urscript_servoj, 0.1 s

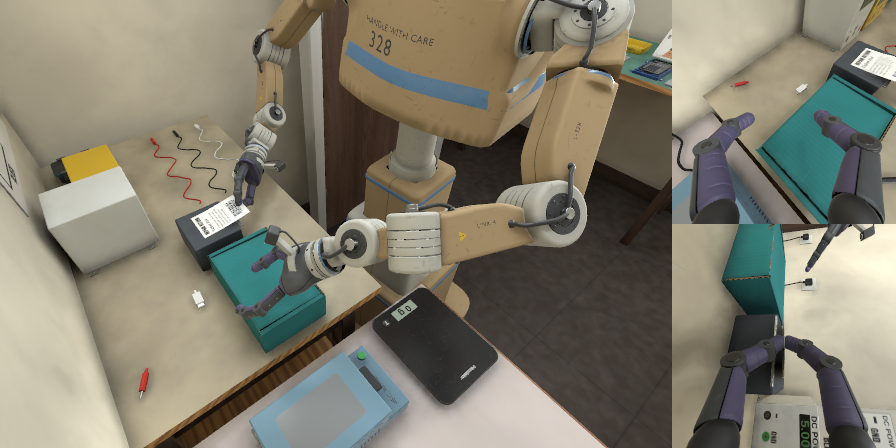R joints 15 46 -68 90 25 16 49, 433 -176 90, 75 66 -10, 15 -1 99, 0, tips 0 -6 145, 0 5 145. L joints 48 22 -44 74 -47 -19 137, 567 76 144, 50 -62 -60, -78 -62 0, 70, tips 0 43 146, 0 -43 146. Torso joints 544. Base. Camera 720 442 674, -49 -50 -71, -72 70 0
servoj([0.2602, 0.8052, -1.1929, 1.5780, 0.4375, 0.2752, 0.8511]) # right
rq_move(255) # right
set_thumb([0.000, -0.006, 0.145]) # right
set_index([0.000, 0.005, 0.145]) # right
servoj([0.8359, 0.3785, -0.7699, 1.2866, -0.8185, -0.3266, 2.3904]) # left
rq_move(113) # left
set_thumb([0.000, 0.043, 0.146]) # left
set_index([0.000, -0.043, 0.146]) # left
set_torso([0.544])
set_base([0.000, 0.000, 0.0000])

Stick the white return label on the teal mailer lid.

servoj([0.2599, 0.8676, -1.1817, 1.7030, 0.4268, 0.2062, 0.8436]) # right
set_thumb([0.000, 0.012, 0.134]) # right
set_index([0.000, -0.022, 0.128]) # right
servoj([0.9146, 0.3487, -0.7690, 1.1581, -0.8534, -0.2708, 2.3559]) # left
set_thumb([0.000, 0.043, 0.145]) # left
set_index([0.000, -0.043, 0.147]) # left
